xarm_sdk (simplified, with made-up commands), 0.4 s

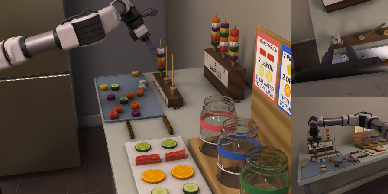R 772 388 149, 49 12 -86, 23 -97 0, 40. Base. Camera 839 -1265 643, -6 92 -39, 100 5 -4
arm.set_servo_cartesian([771.9, 388.5, 149.0, -180.0, -30.4, 13.3])
arm.set_gripper_position(312)
base.move(0.0, 0.0, 0.0)

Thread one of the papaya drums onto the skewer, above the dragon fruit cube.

arm.set_servo_cartesian([736.2, 318.8, 96.8, -180.0, -30.2, 13.2])
base.move(-0.2, 0.0, 0.0)
